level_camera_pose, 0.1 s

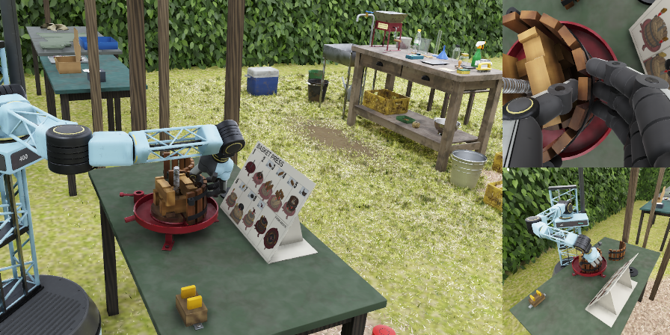R -117 735 1588, -28 82 50, 96 27 9, 10, tips 0 -16 175, 30 8 177, 0 17 177, -30 18 177. Base. Camera 909, 2 38 92, 100 -6 0
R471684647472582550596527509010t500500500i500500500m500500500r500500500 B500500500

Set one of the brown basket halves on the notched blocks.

R470684647472582550596527509000t500511495i500495498m500493497r500494498
